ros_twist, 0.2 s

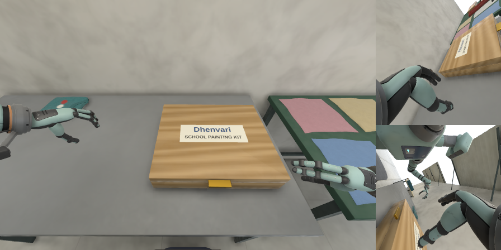R 324 -268 192, 42 70 -58, -8 67 74, 81, tips 12 -11 103, 18 88 105, 3 89 106. L 447 298 202, 19 -17 -97, -72 65 -26, 53, tips 13 -6 104, 18 -72 105, 3 -72 105. Base. Head 0 35. Camera 180 0 509, 69 0 -72, 0 -100 0

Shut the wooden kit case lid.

right_twist: {linear: {x: 0.010, y: 0.005, z: -0.001}, angular: {x: 0.00, y: 0.00, z: 0.00}}
right_gripper: {position: 0.081}
right_thumb: {thumb_x: 0.000, thumb_y: 0.000, thumb_z: 0.000}
right_index: {index_x: 0.000, index_y: 0.000, index_z: 0.000}
right_middle: {middle_x: 0.000, middle_y: 0.000, middle_z: 0.000}
left_twist: {linear: {x: 0.000, y: 0.000, z: 0.000}, angular: {x: 0.00, y: 0.00, z: 0.00}}
left_gripper: {position: 0.053}
left_thumb: {thumb_x: 0.000, thumb_y: 0.000, thumb_z: 0.000}
left_index: {index_x: 0.000, index_y: 0.000, index_z: 0.000}
left_middle: {middle_x: 0.000, middle_y: 0.000, middle_z: 0.000}
cmd_vel: {linear: {x: 0.000, y: 0.000}, angular: {z: 0.00}}
head: {pan: 0.00, tilt: 0.00}
